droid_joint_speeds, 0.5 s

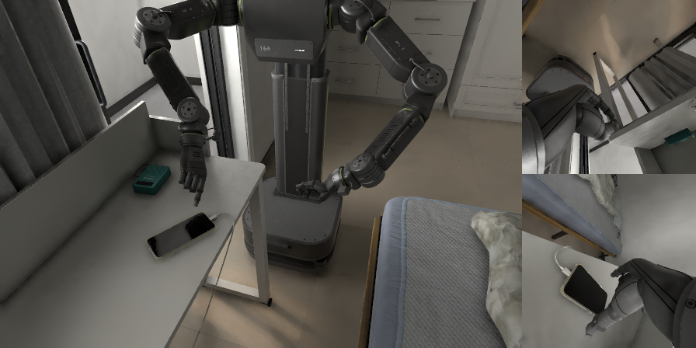R joints 95 24 -126 84 -141 33 -132, 646 -98 845, 34 -29 -89, 71 71 4, 61, tips 13 -11 103, 13 89 104, 5 37 63, -9 34 56, -18 33 50. L joints 46 50 -77 79 128 -55 92, 471 144 771, 1 -100 0, 14 0 99, 0, tips 14 -33 101, 15 -45 102, 5 -37 61, -8 -34 54, -18 -33 49. Torso joints 694. Camera 1217 327 1414, -74 -29 -61, -33 94 -6

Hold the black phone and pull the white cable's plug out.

[-0.24, -0.25, -0.06, -0.58, 0.05, -0.37, -0.37, 0.25, 0.000, 0.000, 0.000, 0.000, 0.000, 0.000, 0.000, 0.000, 0.000, 0.000, 0.000, 0.000, 0.000, 0.000, 0.000, -0.01, -0.01, 0.00, -0.02, 0.00, 0.00, -0.02, 0.83, 0.000, 0.000, 0.000, 0.000, 0.000, 0.000, 0.000, 0.000, 0.000, 0.000, 0.000, 0.000, 0.000, 0.000, 0.000, 0.007]
